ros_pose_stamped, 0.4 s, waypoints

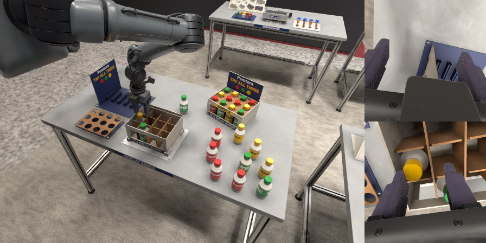R 320 -114 144, 1 0 -100, 26 -97 1, 50. L 576 393 285, 7 0 -100, 32 -95 2, 94. Base. Camera -164 -766 826, 56 46 -68, 64 -77 1
right_pose: {position: {x: 0.3203, y: -0.1140, z: 0.1443}, orientation: {x: 0.991, y: 0.131, z: 0.004, w: 0.003}}
right_gripper: {position: 0.0500}
left_pose: {position: {x: 0.5764, y: 0.3929, z: 0.2852}, orientation: {x: 0.986, y: 0.164, z: 0.033, w: 0.003}}
left_gripper: {position: 0.0940}
base: {forward: 0.0000, left: 0.0000, turn_left: 0.000}

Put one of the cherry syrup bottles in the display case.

right_pose: {position: {x: 0.3502, y: -0.2560, z: 0.1593}, orientation: {x: 0.991, y: 0.131, z: 0.003, w: 0.003}}
left_pose: {position: {x: 0.5762, y: 0.3921, z: 0.2847}, orientation: {x: 0.986, y: 0.164, z: 0.033, w: 0.004}}
base: {forward: 0.0000, left: -0.0001, turn_left: 0.000}
